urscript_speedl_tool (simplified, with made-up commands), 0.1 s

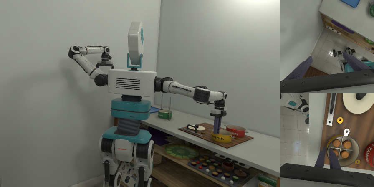R 566 451 1377, 0 100 0, 80 0 60, 16. L -312 164 1819, 0 100 0, 97 0 -23, 128. Base. Camera 527, 1 15 99, 100 -6 0

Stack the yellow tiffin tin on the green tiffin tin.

right: speedl(in_tool([-0.001, -0.001, 0.083, 0.00, 0.00, 0.00]), a=5)
right: rq_move(222)
left: speedl(in_tool([0.000, 0.000, 0.000, 0.00, 0.00, 0.00]), a=5)
left: rq_move(0)
set_base([0.000, 0.000, 0.00])
